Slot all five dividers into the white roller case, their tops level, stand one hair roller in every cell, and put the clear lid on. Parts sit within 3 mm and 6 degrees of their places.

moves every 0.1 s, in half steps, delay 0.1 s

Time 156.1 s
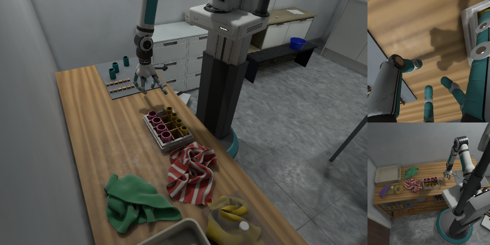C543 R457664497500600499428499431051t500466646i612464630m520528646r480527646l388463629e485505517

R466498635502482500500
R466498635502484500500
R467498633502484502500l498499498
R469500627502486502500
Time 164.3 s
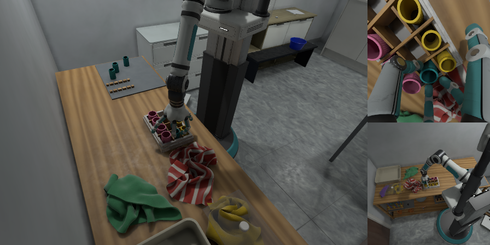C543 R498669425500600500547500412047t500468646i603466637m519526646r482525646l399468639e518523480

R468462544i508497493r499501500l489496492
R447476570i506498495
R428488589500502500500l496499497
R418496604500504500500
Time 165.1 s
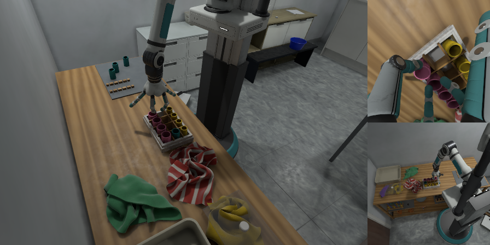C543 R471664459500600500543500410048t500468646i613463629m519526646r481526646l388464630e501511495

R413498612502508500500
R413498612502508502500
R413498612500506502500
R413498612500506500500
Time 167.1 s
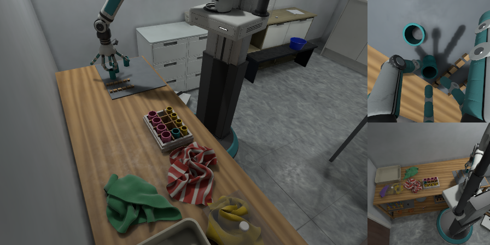C543 R393669557501600500525500403048t500468646i613463629m519526646r481526646l388464630e462531557

R504498501
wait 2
R504498499
R504498497
hold
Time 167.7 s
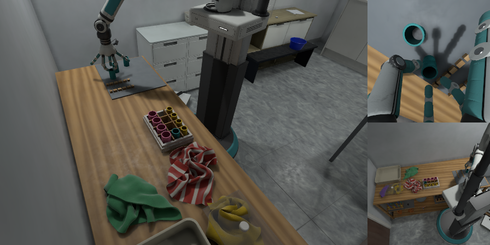C543 R393669557500600500525500403048t500468646i613463629m519526646r481526646l388464630e462531557

hold
hold
R504508501t500503500m499498500r502497500
R504518499t500506500m497495500r504495500
R504522499t500504500m495493500r503496500
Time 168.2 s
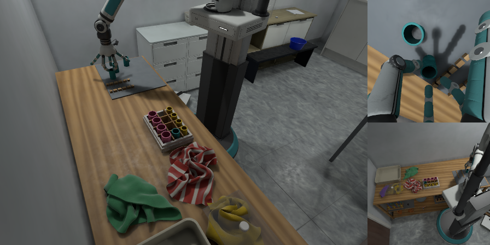C543 R393670556500600500525500403047t500469646i613463629m519526646r481526646l388464630e461531557

R502518500t500504500m498497500r503496500
R502510500t500504500m498497500r503496500
R502498500t500504500m498497500
R502478498t500502499m498498499r502498499
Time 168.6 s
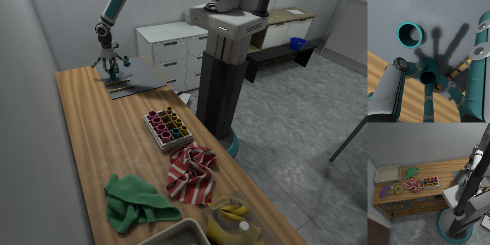C543 R393674556500600500525500403034t500475646i613463629m515521646r485520647l388464630e461535557

R506460497t500507496i497501502m496495497r504494496l502500501
R514442486t500512494i494502505m494492495r506491494l505501504
R526430471i494502505l507502506
R545434445500498500500i494502505m494492496l505502504
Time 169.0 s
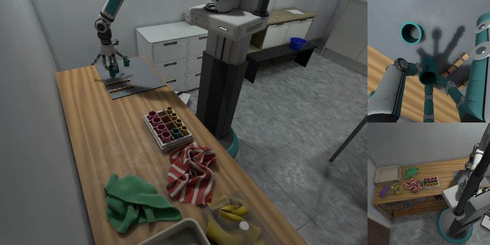C543 R395667555500600500525500403032t500476646i609465632m514519646r486519646l393465634e462528556

R564448426500496500500i494502505l504501503
R576466409500494500500i494502504l503501502
R583482402500492500500i494502504l503501502
R586492398500492498500i494502504
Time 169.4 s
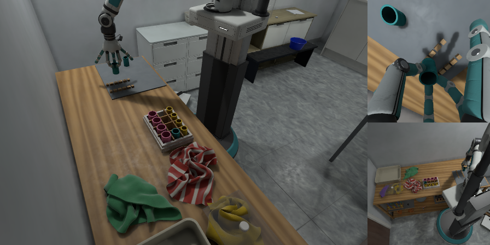C543 R406656540499600500527500404031t500476646i602467638m514519646r486519646l399467639e469513548

R588496398500492498500i493502504l503501502
R586498398498490500500i494502504l503501502
R586500398498490500500
R586498398498492500500i496501502
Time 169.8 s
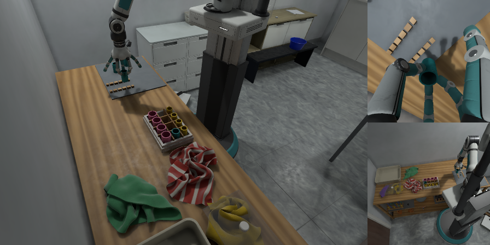C543 R425655518500600500534501406031t500476646i594469643m514519646r486519646l402468641e476506534

R586498400500492498500i499500500
R586498400500492498500
R586498398498492500500i499501500
R586498398498492500500
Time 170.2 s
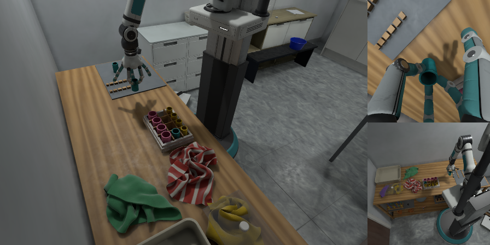C543 R443655496500600501539501408031t500476646i592470644m514519646r486519646l403468642e485503520

R586498400498490500500i497501501
R586498400498490498500
R584498400498492498500
R584498398498492500500
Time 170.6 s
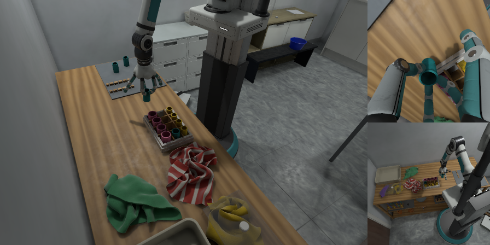C543 R464655471500600501546501411031t500476646i589471645m514519646r486519646l403468642e498503503

R584498400498492500500
R583498402498494498500
R579500407498494498500
R567504420
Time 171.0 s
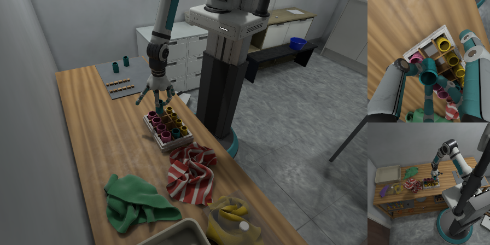C543 R480655451500600500550501413031t500476646i589471645m514519646r486519646l403468642e508505495

R555510436
R533518460
R516522482
R504514497
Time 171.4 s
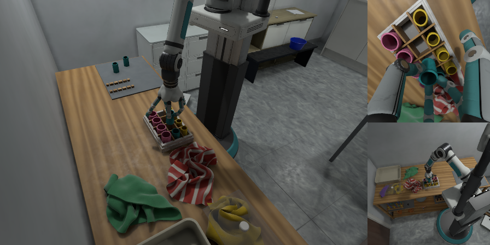C543 R491658437500600500552500414031t500476646i589471645m514519646r486519646l403468642e515510487

R502504502
hold
hold
Rr505491496
hold
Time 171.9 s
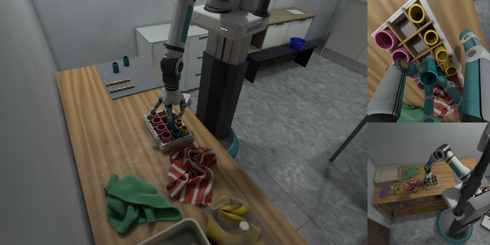C543 R492660436500600500551500414031t500476646i589471645m514519646r486519646l403468642e515511486

R497498506
hold
hold
hold
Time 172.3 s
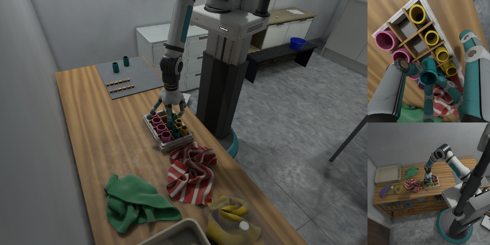C543 R492660436500600500551500414031t500476646i589471645m514519646r486519646l403468642e515511487

R499516504
R499534504
R499548504
R500550502
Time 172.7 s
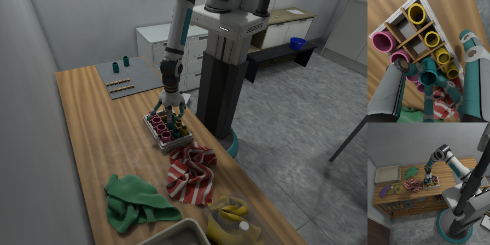C543 R492665436500600500551500414031t500476646i589471645m514519646r486519646l403468642e513516484

R501542504
R502528502
R500512502
R500502502
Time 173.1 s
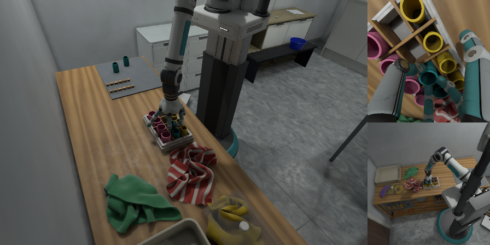C543 R492673436500600500551500414031t500476646i589471645m514519646r486519646l403468642e513521482

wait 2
R500498502t500506497m497496498r503496498
R500500502t500499500m500499500r500499500
Rm500501500r500501500
R500500502m500501500r500501500
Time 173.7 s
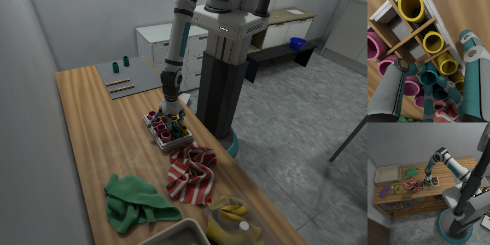C543 R492674436500600500551500414033t500475646i589471645m514519646r485520646l403468642e513522482

Rt500500499m501501500r499501500
R499498504t500499500m501501500r499501500
R499496504t500495500i502499499m503504500r497504500l499500499
R500492502t500494501i511496494m504505500r497505500l492497494
R502478502i513496492l490497493
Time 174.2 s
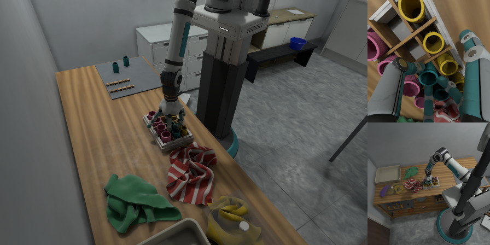C543 R492674436500600500551500414040t500471646i590471644m516522646r483523646l403468641e513522482

R499462506i516495490l489497492
R489456521t500499500i514496490l491497493
R475460537i510497492
R456474563500502500500i506498495m500501500l496499496
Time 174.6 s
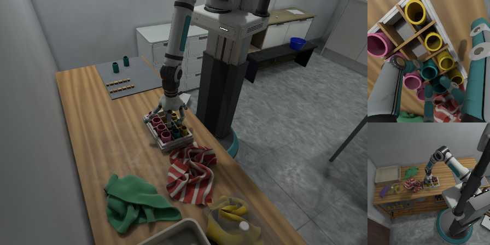C543 R491667438500600500551500414047t500468646i607465634m519525646r481526646l391465633e513516485

R441488585500506500500
R430496604502508500500l496499497
R425498609502512500500
R425498611500514500500l498499498
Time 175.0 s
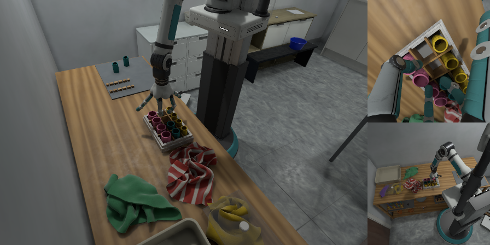C543 R479664454500600500548500412048t500468646i613463629m519526646r481526646l389464631e504510493

R425498611500516502500
R425498611502516502500
R425500611502516500500
R423498611500518500500
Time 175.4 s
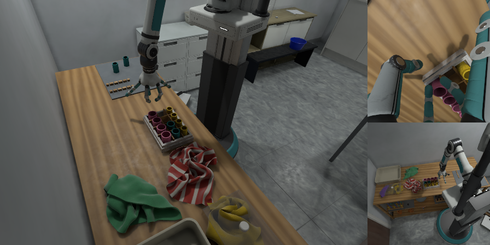C543 R461664481500600500537500407048t500468646i613463629m519526646r481526646l387463629e489507509

R423498611500518500500
R425498611502516500500
R425498611502516502500
R425498611502516502500
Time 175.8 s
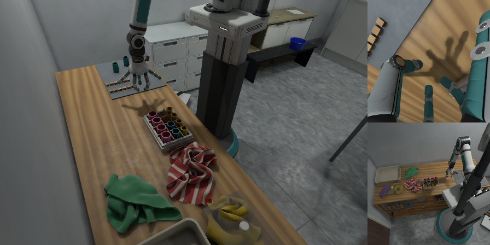C543 R446664502501600500526499403048t500468646i613463629m519526646r481526646l387463629e481507521

R425500609502516500500
R423500609500518500500
R423498609500518502500
R425498611502516502500
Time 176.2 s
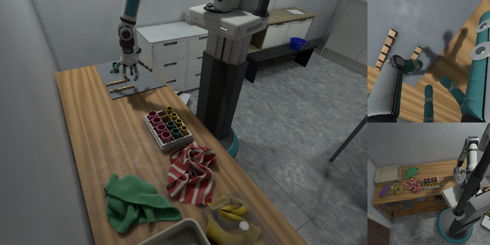C543 R430664525501600499514499401048t500468646i613463629m519526646r481526646l387463629e473510537

R425498609502516500500
R425498609502516500500
R425498609502516500500
R428498608502512502500
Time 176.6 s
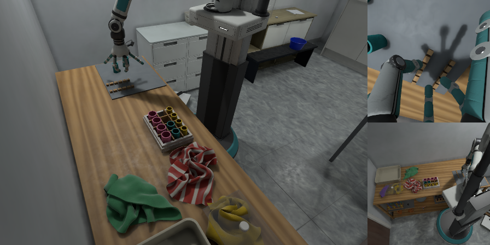C543 R411664552501600500500500400048t500468646i613463629m519526646r481526646l387463629e466517556

R430498602500510502500
R440502587
R453510570502504500500
R472518545
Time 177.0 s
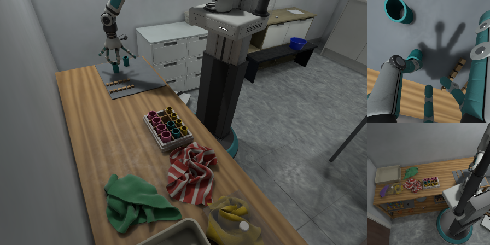C543 R398665571500600499494499400048t500468646i613463629m519526646r481526646l387463629e464524565

R487522521
R497516506
hold
R504498501500500502500
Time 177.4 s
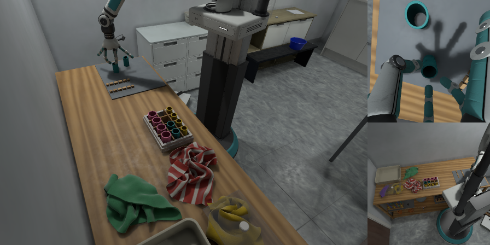C543 R394669577501600500493500400048t500468646i613463629m519526646r481526646l387463629e462531568

hold
hold
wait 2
R504498499
R504498497
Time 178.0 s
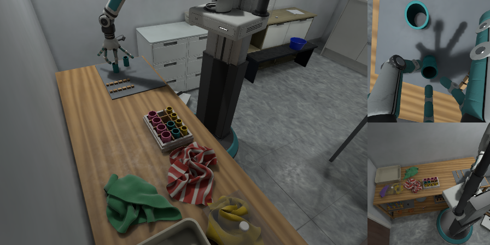C543 R394669577500600500493500400048t500468646i613463629m519526646r481526646l387463629e462531569

hold
hold
hold
R502508500t500503500m499498500r502498500
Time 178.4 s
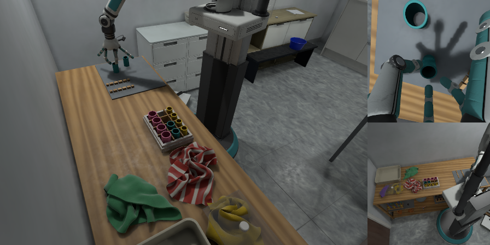C543 R394669577500600500493500400048t500468646i613463629m519526646r481526646l387463629e462531568

R502520498t500506500m497495500r503496500
R502524498t500504500m495493500
R502518500t500504500m498497500r503496500
Rt500504500m497497500r503496500
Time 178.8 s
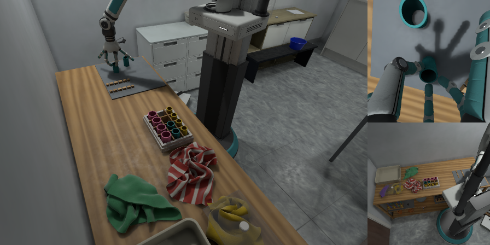C543 R394673577500600500493500400038t500473646i613463629m515521646r484523646l387463629e462534568

R504498501t500502500m500499500r501498500
R502478498t500504498i499500501m497496498r502497498
R505460495t500509495i496501503m495493496r505493496l504501503
R514440484500498500500t500512494i494502506m493491495r506491495l507502506
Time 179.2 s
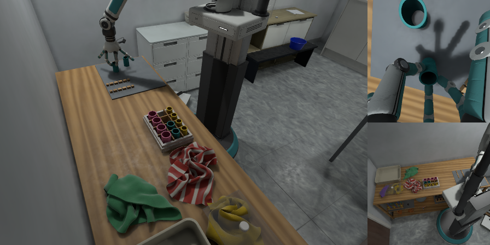C543 R394672576500600500493500400033t500475646i612463630m514520646r486520646l388463630e462534568

R526428469500496500500i494502505
R542432443500494500500i494502505l506502505
R559448419500492500500i494502505l506502505
R571468402500488498500i494502505r507492495l506502505
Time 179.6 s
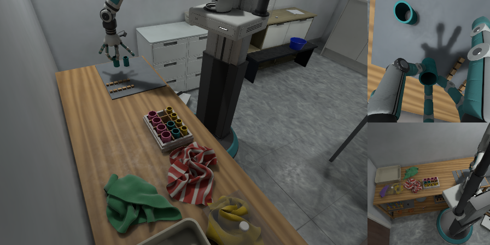C543 R402657565499600500497500400031t500477645i604466637m513519646r486519646l396466637e467515561

R578484393500486498500i494502504l506502504
R581494391500484500500i497501502l503501502
R583496392498482500500
R581496391498482498500i497501501r506492496l502501501
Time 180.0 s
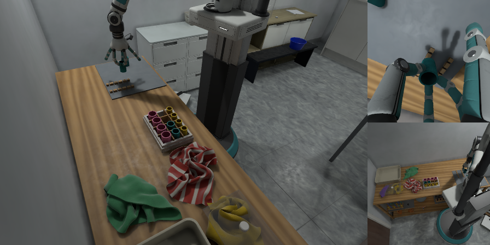C543 R419655541499600500509500400031t500476645i599468640m514519646r486519646l401468640e473506548

R581498391500482498500
R581500391500482500500i496501502l503501502
R581498391498482500500i495502503l503501502
R581498391498482500500i494502503
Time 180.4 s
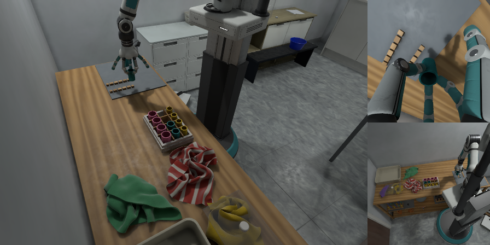C543 R434655521500600501521501402031t500477645i595469642m514519646r486519646l404469642e478502537

R579498391498482500500
R579500391498484500500
R579498391498484498500
R581498391498482498500
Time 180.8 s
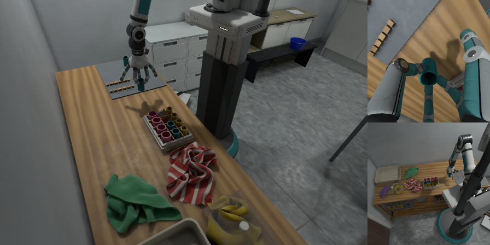C543 R453655494500600501535501406031t500477645i590471645m514519646r486519646l406469643e489500518

R579498391498482500500
R578498393498482500500
R578498393500484498500
R576498393500486498500
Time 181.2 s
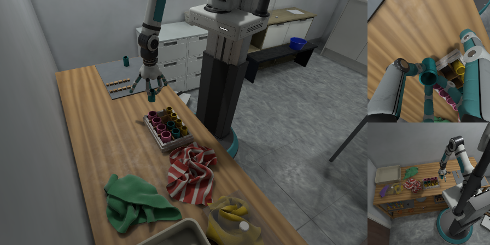C543 R468655473499600500545501411031t500477645i590471645m514519646r486519646l406469643e497500507

R574500399498490500500
R564504413498494500500
R551508430498496500500
R532518458498498498500
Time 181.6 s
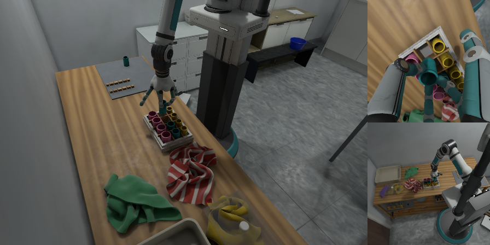C543 R483656452499600501551501414031t500477645i590471645m514519646r486519646l406469643e508504495

R515524480
R504518497
R500504500
hold
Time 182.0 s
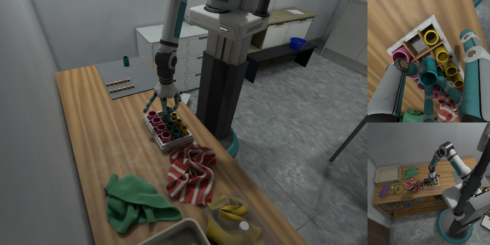C543 R486660447500600500552500414031t500477645i590471645m514519646r486519646l406469643e510508491

hold
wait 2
R497498506
hold
hold
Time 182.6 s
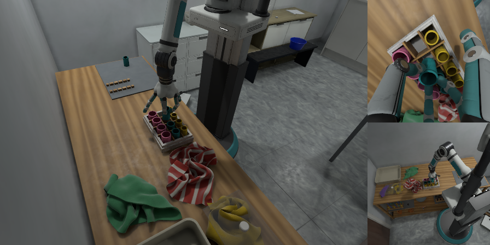C543 R485660448500600500552500414031t500477645i590471645m514519646r486519646l406469643e510508491

hold
R500516502
R500534502
R499548504
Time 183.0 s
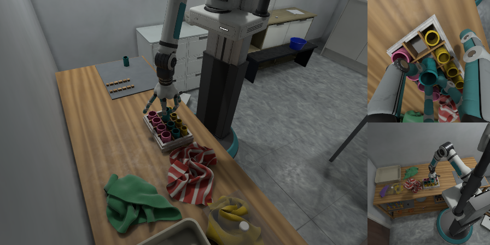C543 R486663448500600500552500414031t500477645i590471645m514519646r486519646l406469643e509509490

R500550502
R500542502
R501528504
R501512504
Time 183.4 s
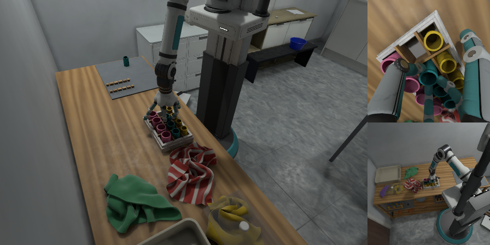C543 R485673448500600500552500414031t500477645i590471645m514519646r486519646l406469643e507517487

hold
hold
R500498502t500507497m495494497r505494497
R500500502t500502499m498498499r502498499
R500502502t500499500m500501500r500501500
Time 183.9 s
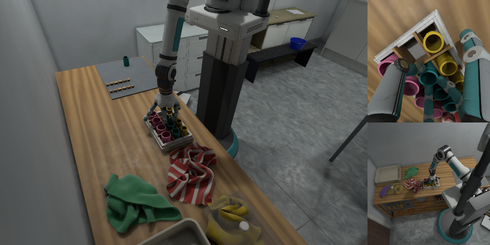C543 R486674448500600500552500414032t500476646i590471645m514519646r486520646l406469643e507519486

hold
Rm501501500r499501500
R500498502t500499500m501501500r499501500
R500496502t500497500m502503500r498502500
R500492502t500494500i508498496m503504500r497504500l494498496
R499478504i513496492m503504500r497504500l490497493
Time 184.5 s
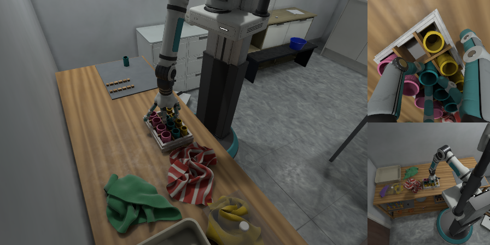C543 R485674448500600500552500414040t500471646i591470644m516523646r483523646l405469643e507519486

R499462506t500496501i513496492m503503501l486496490
R491456521i513496491
R481460540i510497493l492497493
R465474570500504500500i508497493r499501500l495498495
